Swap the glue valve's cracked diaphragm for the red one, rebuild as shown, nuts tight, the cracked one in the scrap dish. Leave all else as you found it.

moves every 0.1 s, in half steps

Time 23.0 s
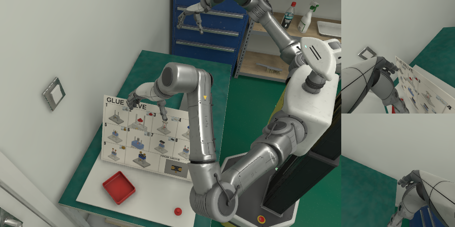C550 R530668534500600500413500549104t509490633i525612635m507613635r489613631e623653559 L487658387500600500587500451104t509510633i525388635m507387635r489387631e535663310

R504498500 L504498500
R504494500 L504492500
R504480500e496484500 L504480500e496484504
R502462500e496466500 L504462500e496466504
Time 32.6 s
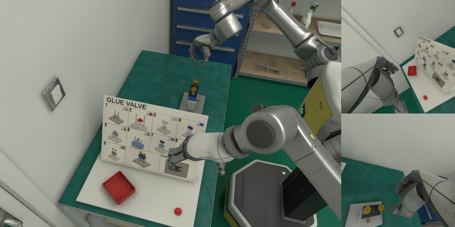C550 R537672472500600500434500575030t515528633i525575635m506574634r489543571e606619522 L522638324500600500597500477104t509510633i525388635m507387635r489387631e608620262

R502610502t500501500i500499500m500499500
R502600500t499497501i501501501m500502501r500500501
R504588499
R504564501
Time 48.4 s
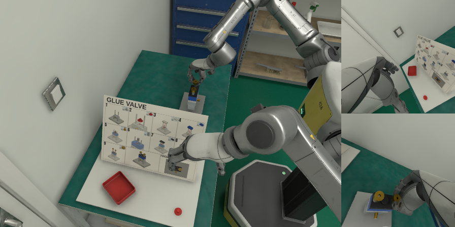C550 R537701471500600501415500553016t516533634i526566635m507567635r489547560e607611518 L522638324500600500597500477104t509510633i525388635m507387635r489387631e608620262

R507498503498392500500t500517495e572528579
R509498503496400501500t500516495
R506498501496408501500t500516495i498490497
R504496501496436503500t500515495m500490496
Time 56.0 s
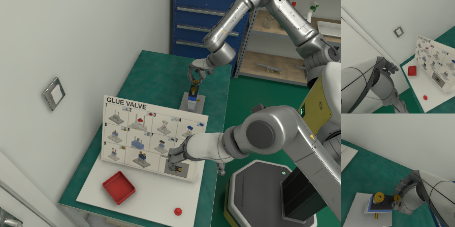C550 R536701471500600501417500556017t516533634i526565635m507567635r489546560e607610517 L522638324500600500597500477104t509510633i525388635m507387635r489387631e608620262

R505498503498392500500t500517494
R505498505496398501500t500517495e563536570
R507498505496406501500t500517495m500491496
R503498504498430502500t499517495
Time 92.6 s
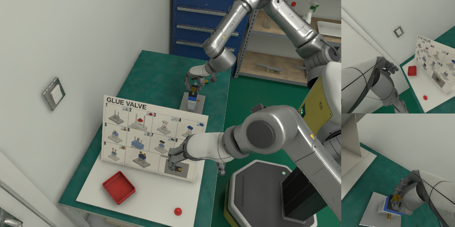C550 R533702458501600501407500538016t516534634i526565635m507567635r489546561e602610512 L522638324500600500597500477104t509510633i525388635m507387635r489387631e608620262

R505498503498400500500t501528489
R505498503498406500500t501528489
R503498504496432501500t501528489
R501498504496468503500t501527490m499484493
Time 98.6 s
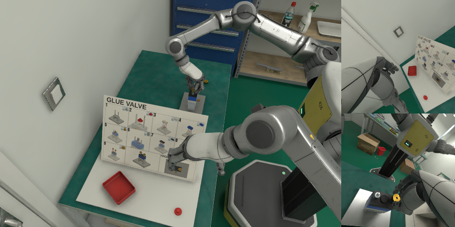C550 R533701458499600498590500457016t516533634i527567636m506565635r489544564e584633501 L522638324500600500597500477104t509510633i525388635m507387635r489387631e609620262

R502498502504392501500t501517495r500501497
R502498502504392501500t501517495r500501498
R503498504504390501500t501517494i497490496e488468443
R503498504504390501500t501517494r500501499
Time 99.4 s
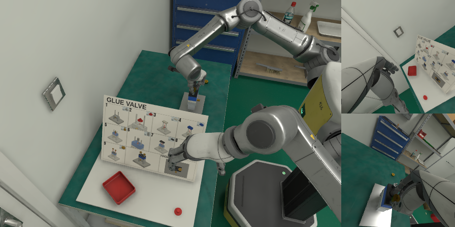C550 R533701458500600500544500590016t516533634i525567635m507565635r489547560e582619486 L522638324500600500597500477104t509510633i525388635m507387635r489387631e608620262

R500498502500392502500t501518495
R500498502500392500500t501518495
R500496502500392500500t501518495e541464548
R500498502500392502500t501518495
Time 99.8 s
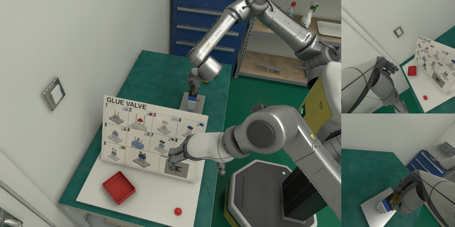C550 R533701459500600500468500595016t516533634i526566635m507565635r489547560e590611494 L522638324500600500597500477104t509510633i525388635m507387635r489387631e608620262

R502498502500392502500t501518494
R502498502498392500500t501518494i498491497
R502498502498392500500t501518494e560508587
R502498500498392500500t500518495
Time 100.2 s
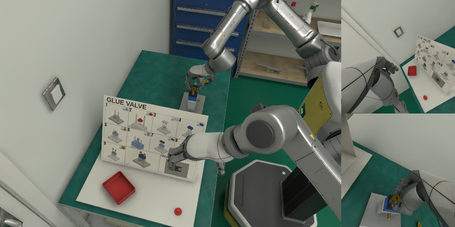C550 R533701459500600500411500545016t516533634i526566636m507565635r489547560e601610510 L522638324500600500597500477104t509510633i525388635m507387635r489387631e608620262

R502498500498396500500t500518495
R504498499498404500500t500518495
R502498502498418500500t500518494
R502498502496452501500t500517495
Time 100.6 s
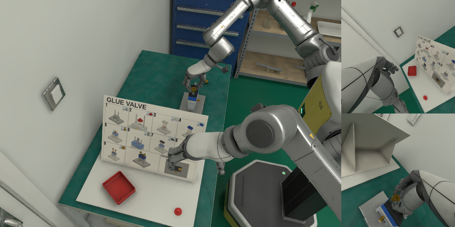C550 R533701459500600501402500479016t516533634i526567636m507565635r489547560e610617525 L522638324500600500597500477104t509510633i525388635m507387635r489387631e608620262

R502498500496484501500t500517495
R502498500t500517495
Rt500518495e497496496
Rt500518495
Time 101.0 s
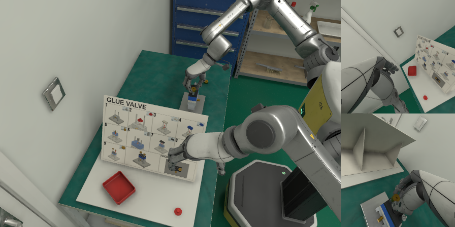C550 R533701459500600500404500472016t516533634i526567636m507565635r489547560e611618526 L522638324500600500597500477104t509510633i525388635m507387635r489387631e608620262

Rt500518495
Rt500512497i499493498m500496498
R502498500500502500500t500503499i500498499m500499499
R502498500500508500500t500499500i500501500m500501500
R502498500500516500500
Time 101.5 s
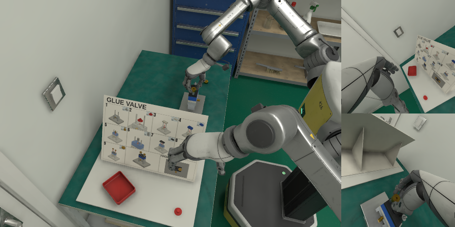C550 R533701459500600500403500474019t515532635i526568636m507566635r489547560e611617526 L522638324500600500597500477104t509510633i525388635m507387635r489387631e608620262

R504498499500534500500t500499500i500501500m500501500
R504500501500566500500i500501500m500501500
R504498499500594500500t500497500i500504500m500504500
R502498500502608502500t499494499i500507500m500509499r500498504
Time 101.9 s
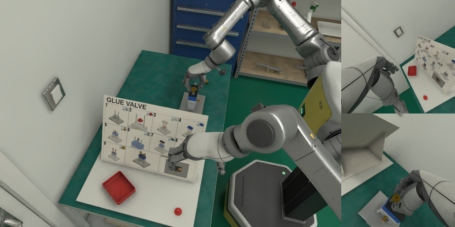C550 R533701459500600498401501516023t515530635i526569636m507569636r489547560e606612518 L522638324500600500597500477104t509510633i525388635m507387635r489387631e608620262

R502498500502610500500m500509499r500497507e434476402
R500498500502612500500t500498500i500503500m500505500r500497507
R502498502504612499500m500500501r500499506
R504498501504610499500r500499504
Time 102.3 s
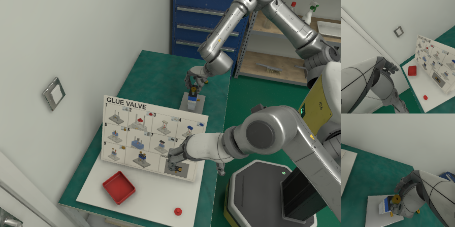C550 R533701458499600499441501581034t514526634i526575636m507576635r489544568e594609500 L522638324500600500597500477104t509510633i525388635m507387635r489387631e608620262

R504500501502610498500m500499500r500500503
R502500502502610498500
R502500502502610498500e456540447
R504500501502610498500
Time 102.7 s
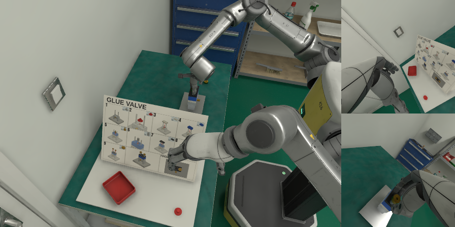C550 R533701459499600500515501599033t515526634i526575636m507575635r489544571e585615488 L522638324500600500597500477104t509510633i525388635m507387635r489387631e608620262

R504500501500610500500
R502500502500610500500
R503500504500610500500
R505500503498610498500
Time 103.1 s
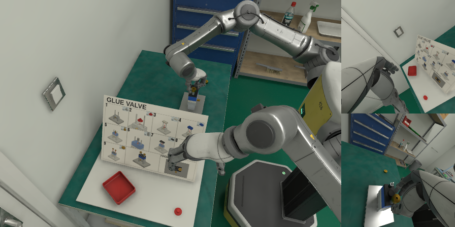C550 R533701458499600501580500560033t515526634i526575636m507575635r489544571e580625486 L522638324500600500597500477104t509510633i525388635m507387635r489387631e608620262

R505500503498610498500e495546527
R503500504498610500500
R502500502498610500500
R503498504498610500500
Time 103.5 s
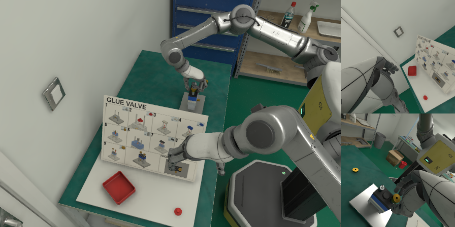C550 R533701458499600501599501486033t515526634i526575636m507575635r489544571e581632494 L522638324500600500597500477104t509510633i525388635m507387635r489387631e608620262

R505498503496610501500e535506575
R505498503496612501500
R505498503496612501500
R504498501496610501500
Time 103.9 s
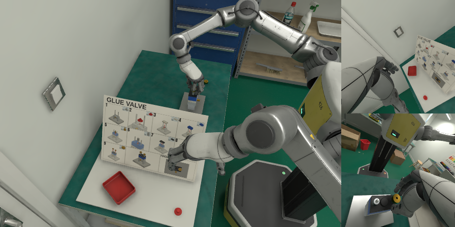C550 R533701459500600502560501420033t515526634i526575636m507575635r489544571e590631510 L522638324500600500597500477104t509510633i525388635m507387635r489387631e609620262

R502498502496610501500
R502496502496610503500e572466563
R505496503496598503500
R504496501496560503500
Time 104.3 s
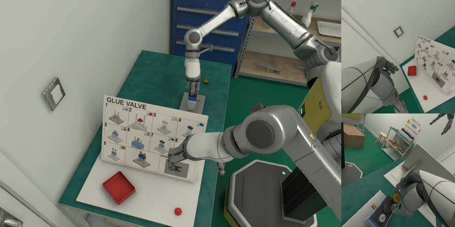C550 R533701459500600501490501401033t515526634i526575636m507575635r489544571e604624523 L522638324500600500597500477104t509510633i525388635m507387635r489387631e608620262

hold
hold
hold
Rt501503500i499497500m500497500
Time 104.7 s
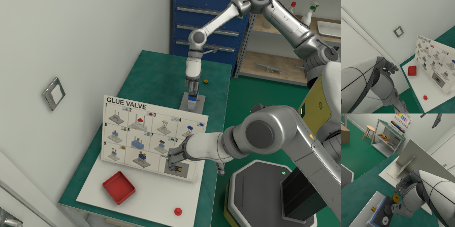C550 R533701459500600500480500402033t515526634i526575636m507575635r489544571e606623524 L522638324500600500597500477104t509510633i525388635m507387635r489387631e608620262

Rt501506500i499494500m500495500
Ri500494500m500495500
Rt501505500i500494500m500495500
R502498502500498500500t501505500i500494500m500495500
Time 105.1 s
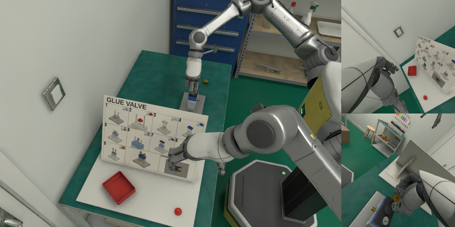C550 R533701459499600500480500402021t515531635i526568636m507570635r489544571e606623524 L522638324500600500597500477104t509510633i525388635m507387635r489387631e608620262

R502498502500496500500t500500499i500494500m500495500
R502498502500492500500t500503499i500498499m500498499
R502500502500482500500t501510497i499495498m500496498r500500499
R502500502500464500500t502517496i498493497m499494497r500500497
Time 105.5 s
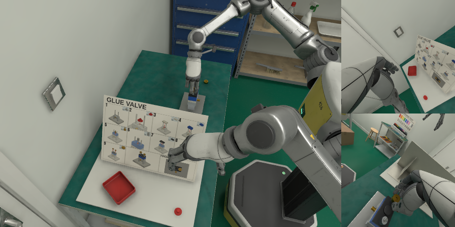C550 R533701458500600500487500401019t515532634i526566636m507567635r489544571e604624524 L522638324500600500597500477104t509510633i525388635m507387635r489387631e608620262

R502498502500432500500t502519494i498492497m499493496
R504498501500406500500t502518495i499491497m500492497r500500497
R502498502500392500500t501517495r500500497
R504498499502390500500t501516495i499490497m500491497r500500497e425524416
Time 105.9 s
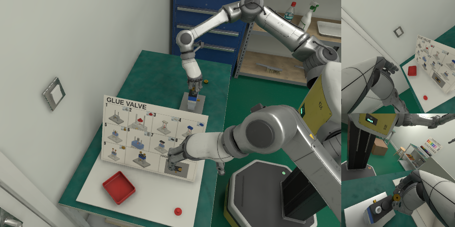C550 R533701459499600499544500410017t516534634i526566635m507568635r489544567e594631516 L522638324500600500597500477104t509510633i525388635m507387635r489387631e608620262

R504498501502390500500t501516495r500500497
R504498501504390499500t501516495r500501497
R505498503504390499500t501517495r500501497
R505498503504390499500t501517495r500501497
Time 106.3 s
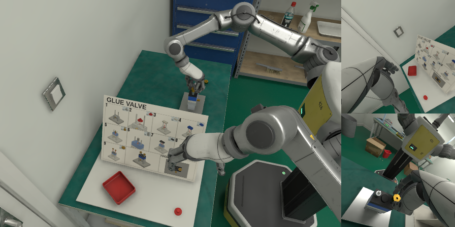C550 R533701459499600499594501467017t516533634i526565635m506567635r489545563e583633499 L522638324500600500597500477104t509510633i525388635m507387635r489387631e609620262

R505498503504390499500t501517495e473482426
R505498503504390499500t501518495i498492498r500501498
R503498504502390502500t501518495
R503496504502392502500t501518495i498493498m500493497r499501499
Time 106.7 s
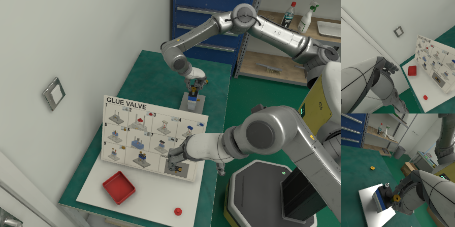C550 R533701459499600499590501543017t516533634i526565636m506567635r489546560e580628488 L522638324500600500597500477104t509510633i525388635m507387635r489387631e608620262

R503498504502390502500t501519494e510452476
R503498504504390499500t501519494
R503498504502392500500t501519494
R503498504502392500500t501519494
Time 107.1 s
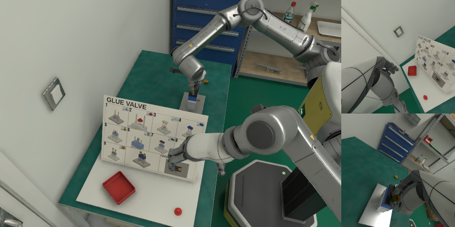C550 R533701459500600500533500594017t516532634i525565635m507566635r488546560e583618487 L522638324500600500597500477104t509510633i525388635m507387635r489387631e608620262

R503498504500392502500t501518494
R503496504500392502500t501519494
R503498504500392500500t501519494e544470555
R501498504500392500500t501519494
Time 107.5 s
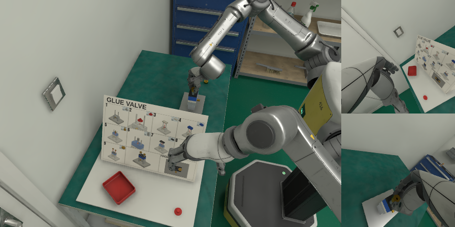C550 R533701459500600500457500590017t515532634i525565635m507566635r488546560e591610496 L522638324500600500597500477104t509510633i525388635m507387635r489387631e608620262

R503496504500392500500t501519494
R503498504498392502500t501519494
R503498504498392500500t501519494e560514589
R503498504498394500500t501519494
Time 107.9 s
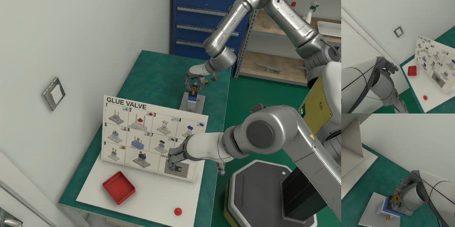C550 R533701458500600501406500535017t516532634i525565636m507566635r488546560e602610513 L522638324500600500597500477104t509510633i525388635m507387635r489387631e608620262

R503498504496398501500t501518494
R503498504496408501500t501518494
R501498504496440501500t500518495i499492497
Rt500517495
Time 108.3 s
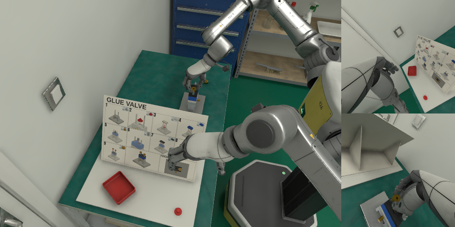C550 R533701458500600502404501473017t516533634i526566636m507567635r488546560e611618526 L522638324500600500597500477104t509510633i525388635m507387635r489387631e608620262

R500496502496496501500t500517495
Rt500518495
Rt500518495
Rt500515496i499494498m500494498
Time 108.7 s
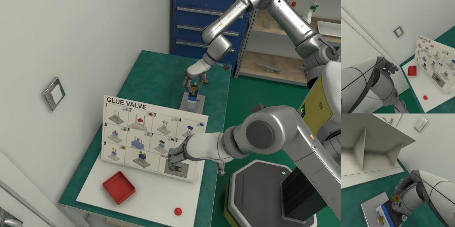C550 R533701458500600501404500471017t516533634i526565635m507567635r488546560e611618527 L522638324500600500597500477104t509510633i525388635m507387635r489387631e608620262

R500498502498504500500t500506498i499498499m500498499
R500498502498506500500t500499500i499500500m500501500
R500498502498514500500i500501500e494486487
R502498502500526500500m500501500
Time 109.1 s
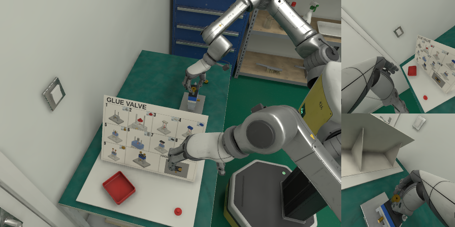C550 R533701458500600500403500475020t515531634i526566635m507568635r488546560e611617526 L522638324500600500597500477104t509510633i525388635m507387635r489387631e608620262

R502498502500558500500t500500499i500501500m500501500
R502498502500588500500t500498500i500503500m500503500
R502498500500606500500t499494500i500508500m500506500r500499503
R502498498502610500500i500508500r501498506
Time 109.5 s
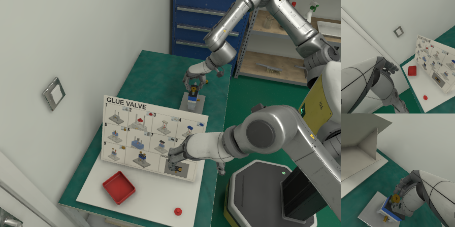C550 R533701459500600499404500529026t515529634i526570635m507571635r488546560e604611515 L522638324500600500597500477104t509510633i525388635m507387635r489387631e608620262

R502498500502610500500t500497500i500505500r501497507e434484402
R502498500502612500500r501498507
R502498502502612500500t500501500r500500505
R504500499502610498500r500500504
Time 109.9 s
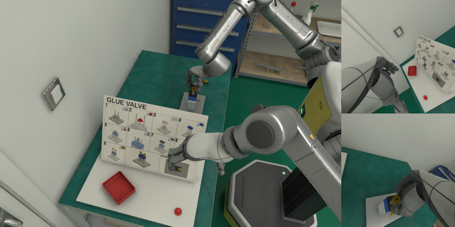C550 R533701459499600499453501588033t514526634i526575636m507575635r490543569e593609497 L522638324500600500597500477104t509510633i525388635m507387635r489387631e608620262

R504500499502610498500
R504500499502610498500r500500501
R504500501500610498500e460544454
R504502501500610498500
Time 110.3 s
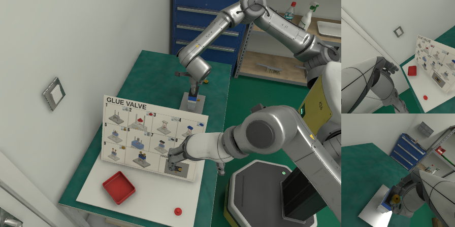C550 R533701459499600500529500596032t515526634i526575636m507575635r489543571e584617487 L522638324500600500597500477104t509510633i525388635m507387635r489387631e608620262

R502500500500610500500
R502500500500610500500
R502500502498610498500
R504500501496610499500
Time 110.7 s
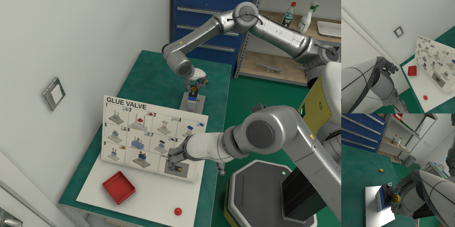C550 R533701458499600501588500548032t515526634i526575636m507575635r489543571e579627486 L522638324500600500597500477104t509510633i525388635m507387635r489387631e608620262

R504500501496610501500e501540538
R502500502498610500500
R502500502498610500500
R502500502496612501500
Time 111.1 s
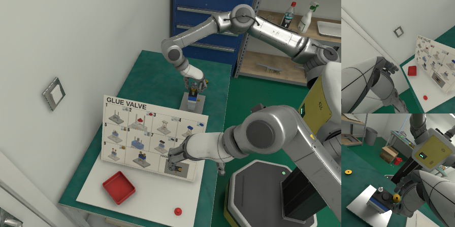C550 R533701458499600502596501473032t515526634i526575636m507575635r489543571e581633496 L522638324500600500597500477104t509510633i525388635m507387635r489387631e609620262

R502498502496612501500e542502580
R503498504496610501500
R504496501496610501500
R504496501494612503500
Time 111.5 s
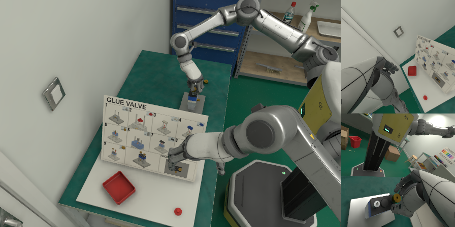C550 R533701459500600502549502413032t515526634i526575636m507575635r489543571e592631513 L522638324500600500597500477104t509510633i525388635m507387635r489387631e609620262

R502496502496612503500e573468569
R502496502496606503500
R502496502496572503500
hold
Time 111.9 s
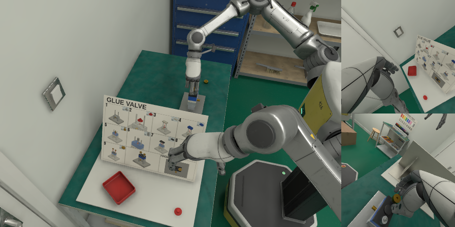C550 R533701459500600501483501402032t515526634i526575636m507575635r489543571e605623524 L522638324500600500597500477104t509510633i525388635m507387635r489387631e609620262

R500498502496506503500
hold
Rt500502500i499498500m500498500
R504498499t501505500i499495500m500495500
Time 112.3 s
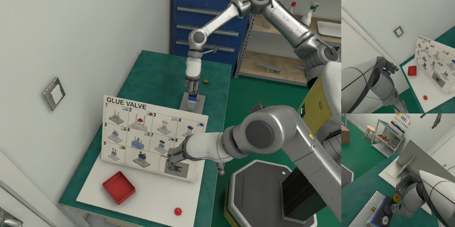C550 R533701459500600500480500402032t515527634i526575636m507574635r489543571e606623525 L522638324500600500597500477104t509510633i525388635m507387635r489387631e608620262

R504498499500500500500t501505500i500495500m500495500
Rt501505500i500495500m500495500
Rt501504500i500495500m500495500
R502498502500498500500t500499500i500494500m500495500
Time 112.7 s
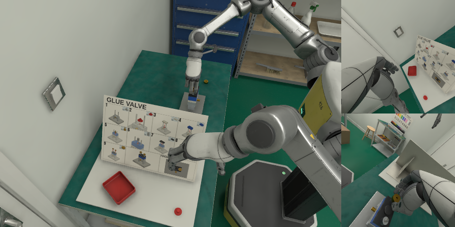C550 R533701459500600500480500402021t515531635i526569636m507568636r489543571e606623524 L522638324500600500597500477104t509510633i525388635m507387635r489387631e608620262

R502498502500494500500i500494500m500495500
R502500502500484500500t501505499i500498499m500498499
R502500502500472500500t501512497i499495498m500496497r500500498
R503500504500442500500t502519495i498493497m500494496r500500497
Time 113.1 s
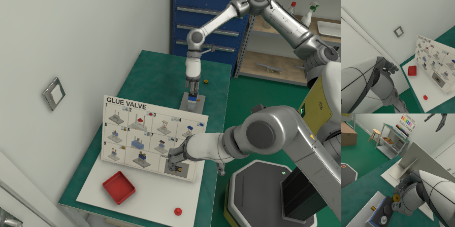C550 R533701458500600500491500400018t515532634i526567636m507566635r489543571e604625523 L522638324500600500597500477104t509510633i525388635m507387635r489387631e608620262

R502498502500412500500t502518495i498491497m500492497r500500497
R502498502500394500500t501516495i498490497r500500497
R504498501502390500500t501516495r500500497e425526418
R504498501502392500500t501515495m499492496r500500497
